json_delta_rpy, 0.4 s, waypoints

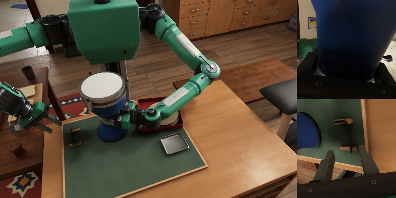R 492 -274 114, -1 49 -87, 9 -87 -49, 44. L 477 -62 126, -42 -91 1, 91 -42 0, 82. Base. Camera 1113 7 753, -72 14 -68, 23 97 -4

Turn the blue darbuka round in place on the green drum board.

{"right": {"position": {"x": 0.3, "y": -0.4, "z": -0.2}, "rotation": {"roll": 0.4, "pitch": -0.2, "yaw": -0.2}}, "left": {"position": {"x": 4.4, "y": -0.7, "z": -2.4}, "rotation": {"roll": 0.4, "pitch": 0.2, "yaw": 17.2}, "grip": 0.66}, "base": {"forward": 0.1, "left": 0.0, "turn_left": 0.0}}
